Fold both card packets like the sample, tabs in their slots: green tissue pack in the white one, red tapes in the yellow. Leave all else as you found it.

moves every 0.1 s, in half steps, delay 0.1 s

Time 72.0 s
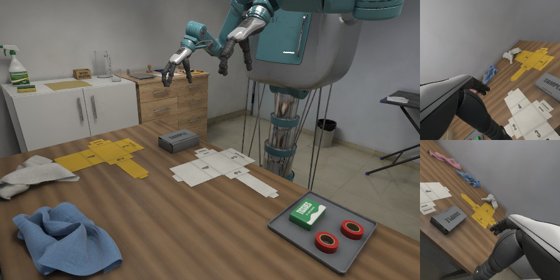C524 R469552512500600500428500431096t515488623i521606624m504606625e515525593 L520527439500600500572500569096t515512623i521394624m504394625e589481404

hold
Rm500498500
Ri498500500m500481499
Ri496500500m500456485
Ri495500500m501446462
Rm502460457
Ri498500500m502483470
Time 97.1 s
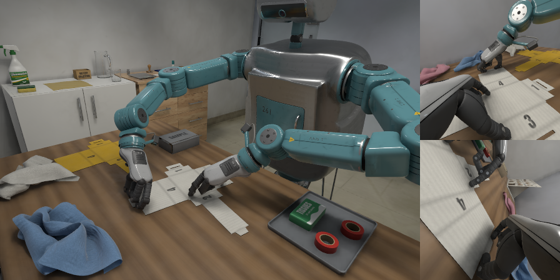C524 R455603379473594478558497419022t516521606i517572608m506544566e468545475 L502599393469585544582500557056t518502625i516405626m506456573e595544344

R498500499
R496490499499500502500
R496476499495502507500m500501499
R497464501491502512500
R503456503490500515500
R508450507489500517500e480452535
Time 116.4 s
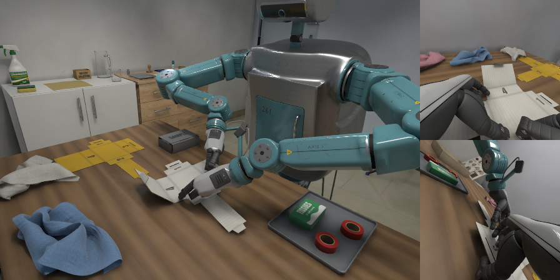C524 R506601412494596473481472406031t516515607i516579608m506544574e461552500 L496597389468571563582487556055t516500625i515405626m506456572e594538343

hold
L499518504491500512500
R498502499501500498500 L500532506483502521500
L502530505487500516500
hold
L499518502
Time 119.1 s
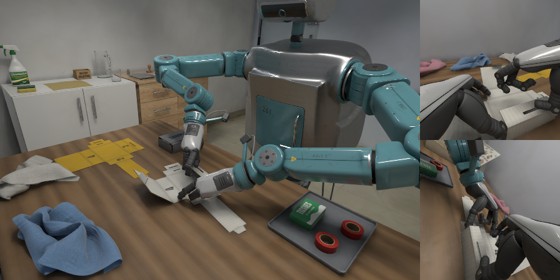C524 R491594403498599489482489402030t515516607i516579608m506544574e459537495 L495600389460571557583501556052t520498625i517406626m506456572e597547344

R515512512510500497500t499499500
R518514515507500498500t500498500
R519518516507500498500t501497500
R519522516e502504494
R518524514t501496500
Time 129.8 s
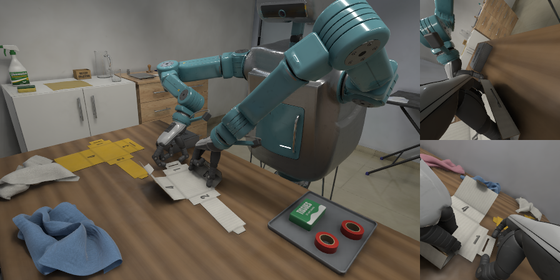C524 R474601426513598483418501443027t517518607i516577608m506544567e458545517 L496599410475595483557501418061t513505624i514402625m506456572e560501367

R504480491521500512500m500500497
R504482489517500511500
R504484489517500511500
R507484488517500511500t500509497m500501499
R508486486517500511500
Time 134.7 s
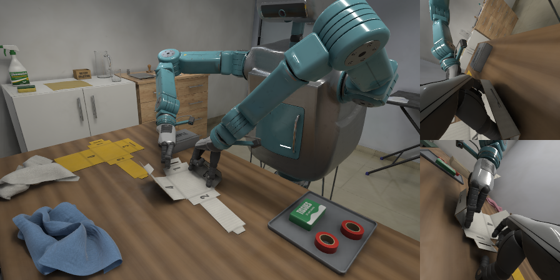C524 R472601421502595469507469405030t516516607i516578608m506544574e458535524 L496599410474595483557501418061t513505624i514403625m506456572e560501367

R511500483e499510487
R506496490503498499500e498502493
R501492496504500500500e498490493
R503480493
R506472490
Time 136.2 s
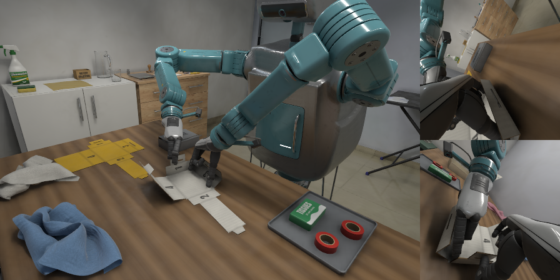C524 R479592411502597474507474404031t516515607i516578608m506544574e457531514 L496599410474595483557501418061t513506624i514403625m506456572e560501367

R515504474510500502500t500501500
R512506479511500500500
R508506484509500499500
R507506488509500499500
R506508491508500501500t503503498
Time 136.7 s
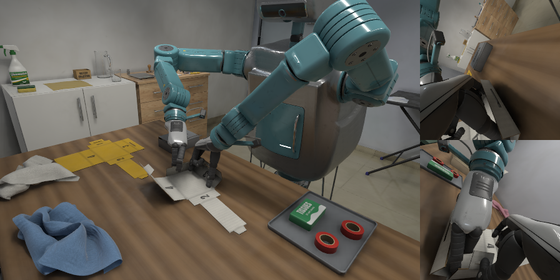C524 R482593406501598483508483402032t514514608i516578608m506544574e458529504 L496599410474595483557501418060t514505624i514405626m506456572e560501367

R503510493510500502500
R501510498511500500500
R497512503509500499500t504503498
R493512508509500499500e501488496
R489516513509500499500t504502499e501488496
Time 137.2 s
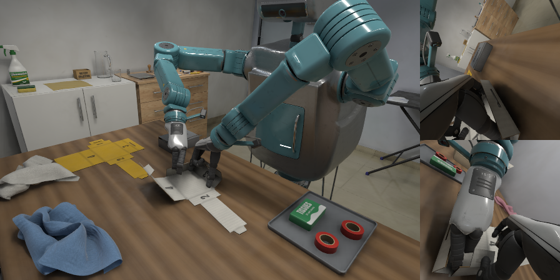C524 R482594406500600491508491401029t515517607i516578608m506544574e458527500 L496599410474595483557501418060t513505624i513405626m506456572e560502367

R488520515509502499500t504500499e499496502
R487522516t503498500
R488524515504500500500
R490526513t501495501
R494526509t501495501
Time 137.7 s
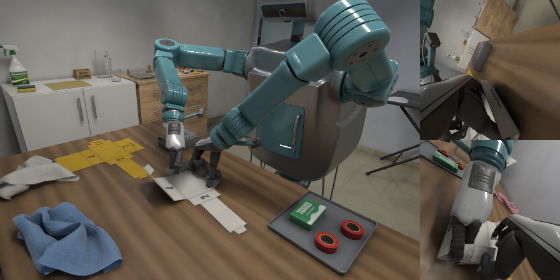C524 R480595409499600496508496400026t517520605i516578608m506544574e458524501 L496599410474595483557501418060t513505624i513405626m506456572e560502367

R496522505t502494501
R497504503497502497500t502495501
R495476507494502498500
R492456510492500499500
R492450510492500499500t499501500
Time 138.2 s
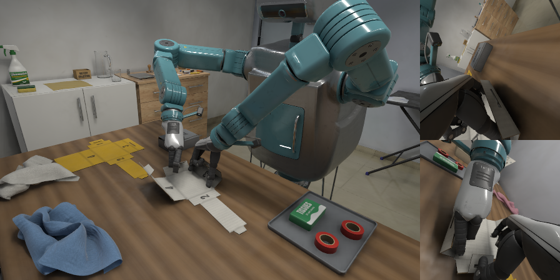C524 R479594411500600495507495400033t518513608i516578608m506544574e458525503 L496599410474595483557501418060t513505624i513405626m506456572e560502367

R493466506t498502500
hold
R498500499
hold
hold
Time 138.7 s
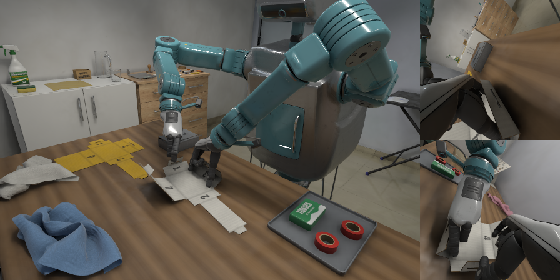C524 R478588412501600492507492401031t516515608i516578608m506544574e458522507 L496599410474595483557501418060t513505624i514405626m506456572e560502367

R479488526 L501504498t502497500
R463476550e502484561 L501492498t502498500i502497500m500500501
R471480542 L503470499t502501500i501497500m500500502
L504448495i500497500
R500500500500498500500 L506440491t500502500
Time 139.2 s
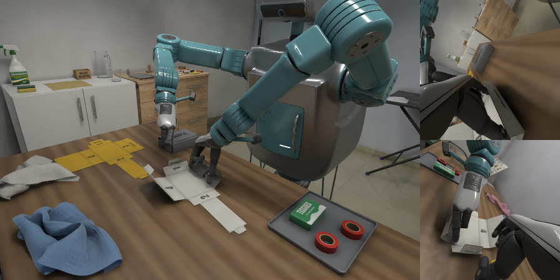C524 R473584419501600491507491401031t516515608i516578608m506544574e458520516 L496595410475595483557501418061t515505624i515401626m506456574e561498368

L504444495
L503464499
hold
hold
R500502500
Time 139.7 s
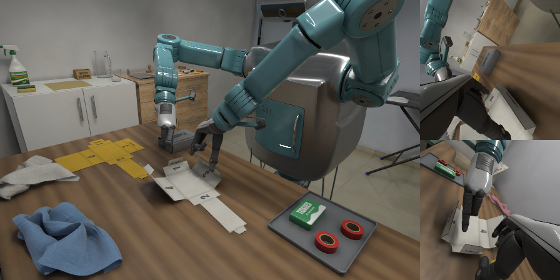C524 R473584419501600491508491401031t516515608i516578608m506544574e458520516 L497585408475595484557501418063t515506624i515400626m506456574e565488373

hold
Ri500501502
Rt501496507i499507509
Rt501487515i498517516
Rt499478514i499522512
Rt498479507i501515506
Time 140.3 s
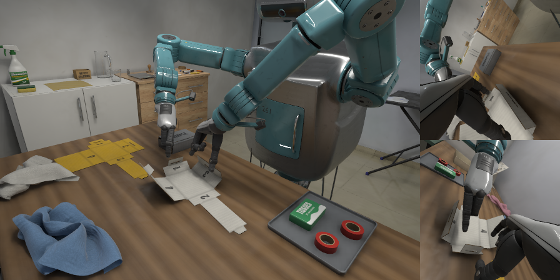C524 R473584419501600491508491401047t517506620i514593622m506544574e458520516 L497585408475595484557501418063t515506624i515401626m506456574e565488373

Rt499487501
Ri501503500
hold
Rt500498500
hold
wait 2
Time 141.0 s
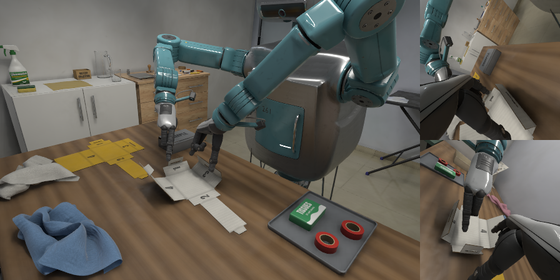C524 R473584419501600491508491401072t516487623i515604624m506544574e458520516 L497585408475595484557501418063t515506624i515401626m506456574e565488373

hold
Lt500501500i500499500
Lt500503500i500497499
Lt500505499i500495498
Lt500505499i500494498
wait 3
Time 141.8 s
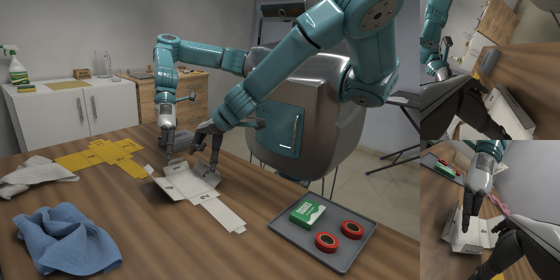C524 R473584419501600491508491401071t516487623i515604624m506544574e458520516 L497585408475595484557501418070t515512623i515397625m506456574e565488373

hold
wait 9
L502502490506486500500t500491501i500505501
L505504481513472499500t500485501i500511501
L507506477516466498500t500485499i500512500
L506508479514464497500t500488494i500508498
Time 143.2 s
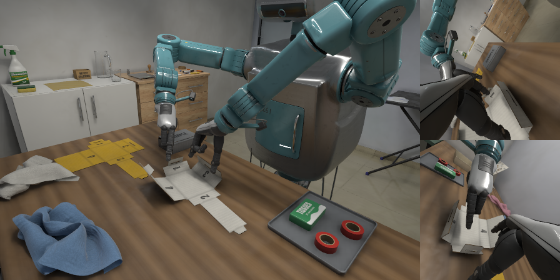C524 R473584419501600491508491401071t516487623i515604624m506544574e458520516 L498586406477596486567505426055t515501624i515405626m506456574e567490369

L504506478514464497500t500492491i500509490
L505506476516466498500t500497494i500505492
L505506476516466498500t500497493i500503492
R503500499t500507501i500497501 L507506477516466498500t500498498i500499500e524526471
R518500492500490506500t500510501i500491501 L507506477516466498500t500498498i500500501m500500499e524528473
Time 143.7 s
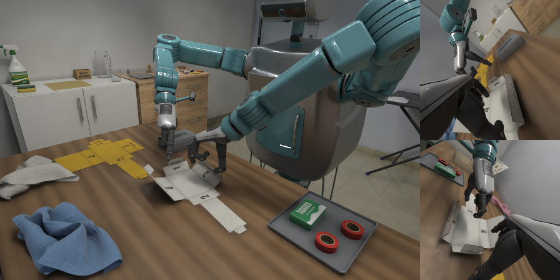C524 R473584419501600491508491401071t516488623i515604624m506544574e458520516 L499588400483598494587512452039t516490614i515416616m506456574e574498359

R534500485499480513500i500489501 L505506476516466498500t500498498i500501500m500500499
R544500481498474516500t499507500i499495500 L507506477514466497500
R544500481498472516500t499503501 L507506477514466497500m500500499
R543500483499472514500t500508501i500495501m500500499 L507506477516466498500
R543500483499474514500t500501500i500498500m499500500 L507508477516466498500
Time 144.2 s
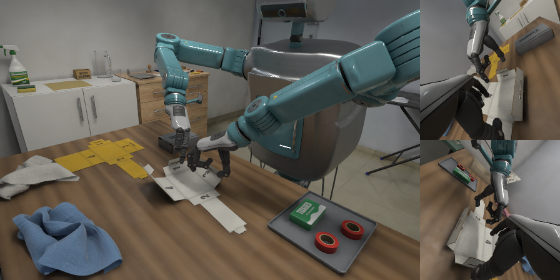C524 R482584415491599489528492404054t515500625i515595626m506544574e458519510 L501589394486599503598514484036t516487612i515417616m506456573e580505353

R544500481498474516500m500500501e506484464 L505506476514466497500
R544502481498474516500m500500501 L505506476514466497500
R543502483500474515500 L507506477516466498500
R541506484499474514500t500498500i500503500 L507508477516464498500e515522489
R531524486498480510500t500498500 L507506477514464497500e512518492
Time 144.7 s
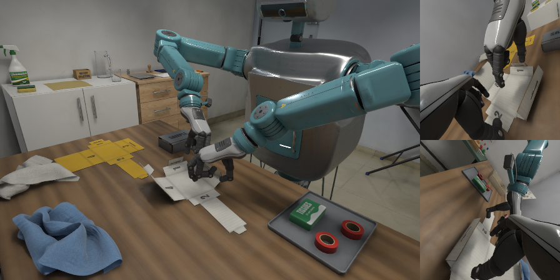C524 R493585410480597485551497414053t515501624i515593626m506544575e460516500 L503591389486598513598512517036t516487612i515417616m506456573e585512348

R521544491500488506500 L507506477514466497500e511516494
R510534495 L507506477516466498500e514516492
R504514500499498502500 L507506477515466500500e514516492
L509508478514466497500
L506506479514468497500
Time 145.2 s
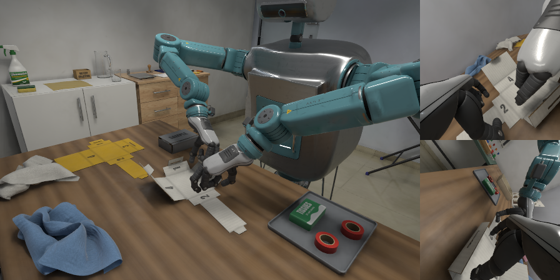C524 R496591408476595482558499419056t515499624i515595626m506544575e460519495 L505593383482596522588505548036t516487612i515417616m506456573e589517346

L503504486509480499500
hold
hold
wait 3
R502498501
hold
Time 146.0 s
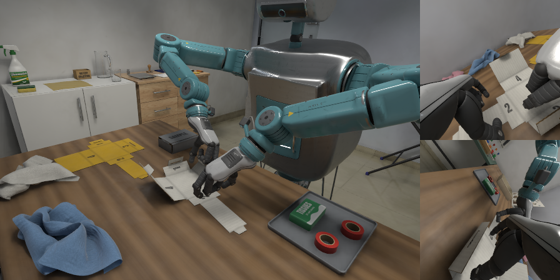C524 R496591408476596482558499418056t515499624i515595626m506544575e460519495 L505593381480595524581502558036t516487612i515417616m506456573e590519345

hold
hold
R498524499
R498548499501500498500 L500504500
R498550499 L500524500501498498500
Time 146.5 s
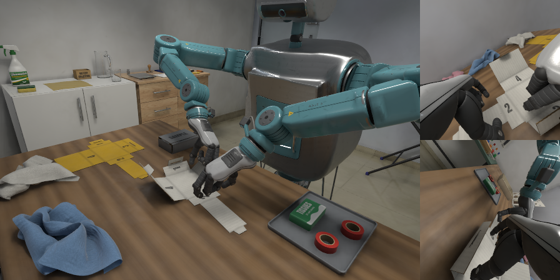C524 R496594408476596482558499418056t515499624i515595626m506544575e460521495 L505593381480595524581502558036t516487612i515417616m506456573e590519345

R499536497 L502542501
R501518498 L502534501
hold
L498502499
Rt502503501
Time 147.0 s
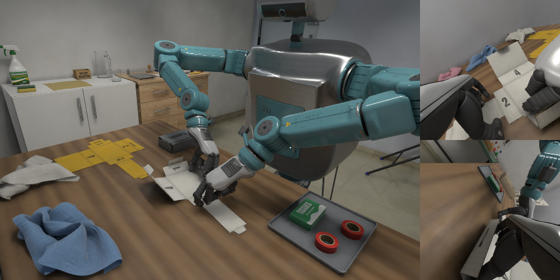C524 R497599408477596482558499418058t514497624i514595626m506544575e460526493 L505599381481595524581501559036t516487612i515417616m506456573e589523345

Ri501499500
R496512500 L500504500
R496514500 L498508499500502500500
Rm500500499 L497512497
Rm500500498 L497516497e493502502
L498514499e493502502
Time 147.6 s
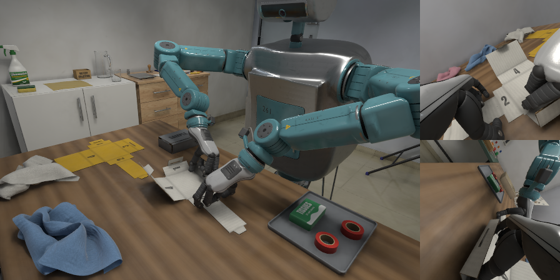C524 R497599408477596483558499418058t514496624i515595625m506544574e460526493 L505601380481595525581501558036t516487612i515417616m506456573e589524345

L500510500
hold
L500508500
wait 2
L500508500501500498500t500497500i500502500m500500499
L500508500500498500500t500495499i501505500m500500497
L499512502t500492499i501509499m500500497
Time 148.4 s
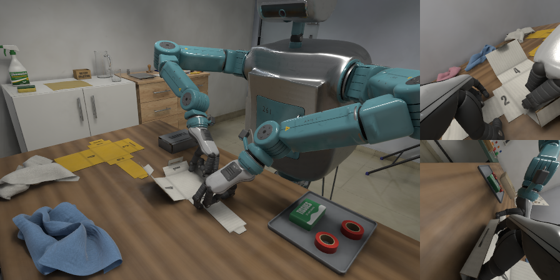C524 R497599408476596483558499418058t514496624i515595625m506544573e460526493 L505602380480595524581503558035t516487612i515418615m506456572e588524345

L499514502t500492499i501510499m500500497
L501514503t500494499i500508499m500500497
L501514503t500495498i500505499m500500497
Lm500500497
Li500505499m500500497
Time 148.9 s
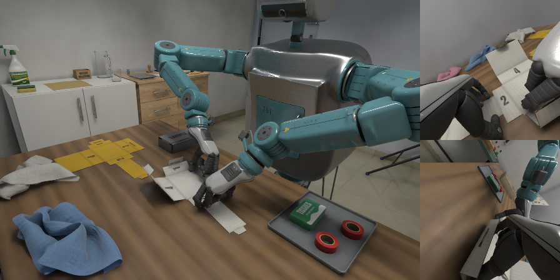C524 R497599408476596483558499418058t514497624i515595625m506544573e460526493 L505602381479595523581504559026t515481610i516424614m506456567e588526345

Li500505499m500500497
hold
Lt501495498m500499498
hold
L500512500501500498500
hold
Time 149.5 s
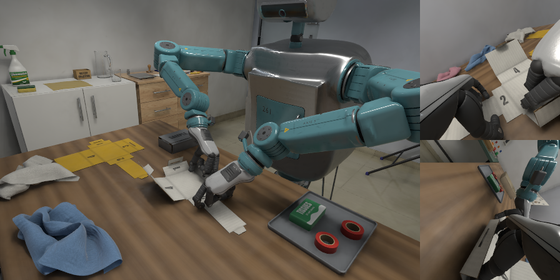C524 R497599408476596483558499418058t514497624i515595625m506544573e460526493 L505602381479595523581504559027t515481609i516424613m506455563e588526345

hold
L503506497498500495500i500505498
L503498497493500491500
L500488500486500486500t500494498
L497476503481500484500
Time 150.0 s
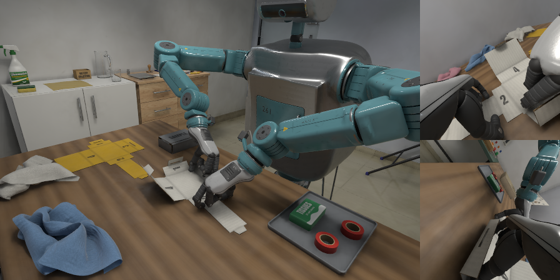C524 R497599408477596483558499418058t514497624i515596625m506544573e460526493 L505602381481596520581504558027t516481609i516424612m506455563e586525345

L496476505479500483500i501506499
L493480506482498486500
L492482510484498487500e457464526
L491482512484500487500
L489484513484502487500
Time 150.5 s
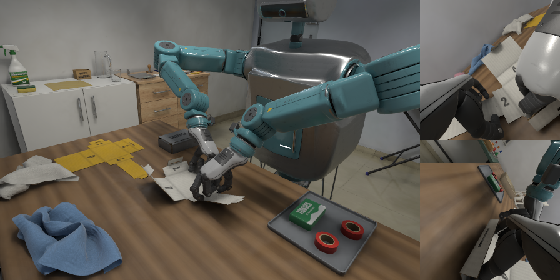C524 R497599408476596483558499418058t514497624i515595625m506544573e460526493 L504597382493600504581503559027t516481609i516423612m506455563e576515351

L490486515484500487500t501495497i501507495
L490488515484500487500
L492492514487500490500i501505495
L493496506493500495500t501493498i501507496
Lt500504501i500500501m500501503
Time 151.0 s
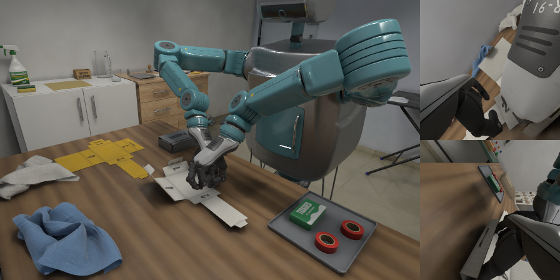C524 R497599408477596482558499418058t514497624i515596625m506544573e460526493 L502593384504599489581503558016t517474605i517431607m506455563e566510359

L498502499t500500502i500503502m500501512
R498502499500500500500 Lt500500502i500503502m500501511
Li501505500
Rt501502500 Lt501496500i501505500
R500502500 Lt501496500i501505500
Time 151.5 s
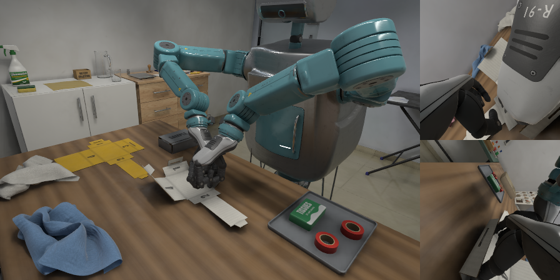C524 R496599408476596483558500418057t515497624i515595625m506544573e460526493 L502593385505599488581503558010t517472607i518436608m506457574e565510359

Li500505500
Lt500497500i500505500
Ri500499500 L500500500t500497500i501505500
Lt500497500i501505500
Lt500497500i501505500
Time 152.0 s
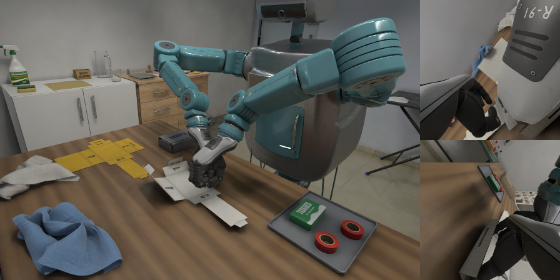C524 R497599408476596483558499418056t515498624i515595625m506544573e460526493 L502593385505599488582503558001t518466607i519444608m506457574e565509359

Lt500497500
Lt500505500i499490500
Lt499511501i498485500
L500500500t499515500i497481500
Lt498516501i497482501
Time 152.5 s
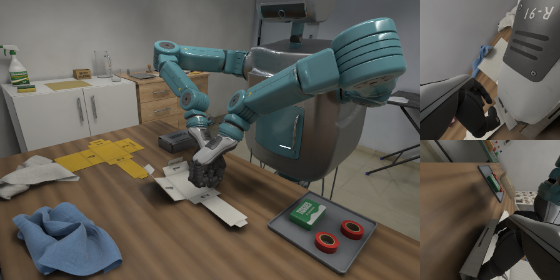C524 R497599408476596483558499418056t514498624i515595625m506544573e460526493 L502593385505599488582503558006t518469607i519439608m506456574e565509359

Lt498514508i498483508
Lt497512508
Li499494505
hold
hold
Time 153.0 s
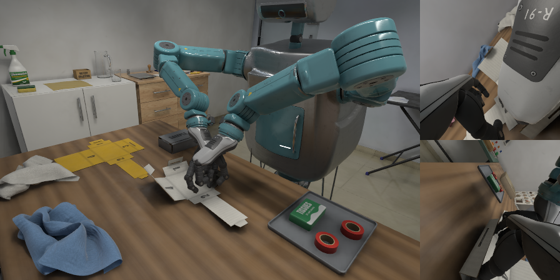C524 R497599408476596483558499418056t514498624i515595625m506544573e460526493 L502593385505599488582503558038t514489615i515416616m506456574e565509359

Lt501500500
L500498500
hold
hold
L500498500
hold
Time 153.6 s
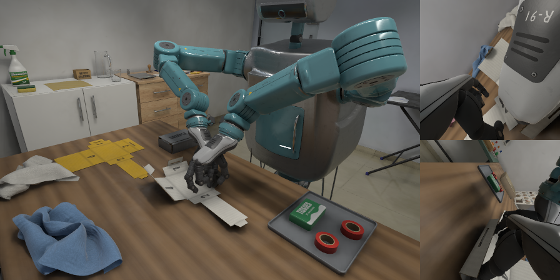C524 R497599408476596483558499418056t514498624i515595625m506544573e460526493 L502593385505599488582503558040t515490615i515416616m506456574e565509359

hold
hold
L498498499
hold
L500498500
hold
